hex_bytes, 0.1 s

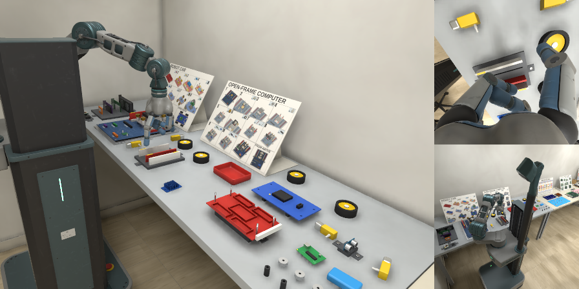R -204 469 1194, 0 100 1, 90 0 -43, 0, tips 0 16 136, 87 0 158, 0 -20 98, -87 0 158. Base. Camera 558, 2 39 92, 100 -5 0

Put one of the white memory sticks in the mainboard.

7808BE802806800963FFF800800800800800800800800800800800800800800800
